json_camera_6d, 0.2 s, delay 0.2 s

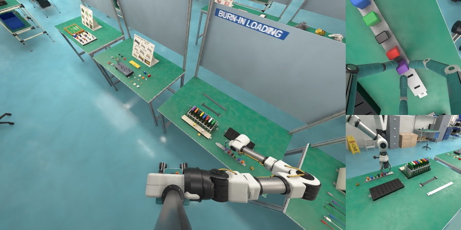R 517 329 1133, 0 47 88, -98 -18 10, 24, tips 0 -19 199, 16 9 199, -16 10 199. Base. Camera 1198, -1 -48 -88
{"arm": {"position": [0.517, 0.329, 1.133], "rotation": [-0.208, 0.863, -0.461, -0.978, -0.182, 0.102], "gripper": 0.024, "thumb": [0.000, -0.019, 0.199], "index": [0.016, 0.009, 0.199], "middle": [-0.016, 0.010, 0.199]}, "base": [0.000, 0.000, 0.000]}

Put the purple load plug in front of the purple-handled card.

{"arm": {"position": [0.517, 0.330, 1.134], "rotation": [-0.209, 0.863, -0.460, -0.978, -0.182, 0.103], "gripper": 0.017, "thumb": [0.000, -0.014, 0.199], "index": [0.012, 0.007, 0.199], "middle": [-0.013, 0.008, 0.199]}, "base": [0.000, 0.000, 0.000]}
